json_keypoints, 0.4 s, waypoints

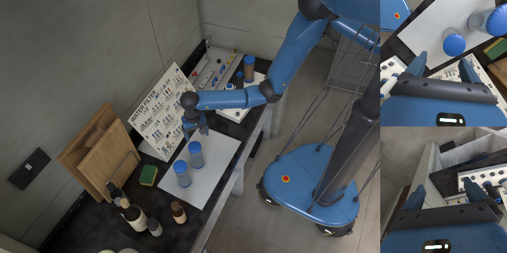R 355 -82 992, 27 13 -95, -43 90 0, 94. L 199 629 968, 0 0 -100, 18 98 0, 78. Base. Camera -513 856 1988, 59 -17 -79, -44 -89 -13
{"right": {"points": [322.6, -97.7, 1106.8, 379.7, -133.5, 992.3, 330.2, -30.8, 992.2]}, "left": {"points": [199.1, 629.3, 1088.1, 208.0, 677.2, 968.0, 190.6, 580.5, 968.3]}, "base": [0.0, 0.0, 0.000]}

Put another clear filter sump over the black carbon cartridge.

{"right": {"points": [323.3, -97.2, 1107.2, 379.4, -133.8, 992.4, 331.0, -30.6, 992.5]}, "left": {"points": [180.3, 658.4, 1077.2, 185.1, 706.9, 957.0, 175.9, 609.1, 957.4]}, "base": [0.0, 0.1, 0.000]}
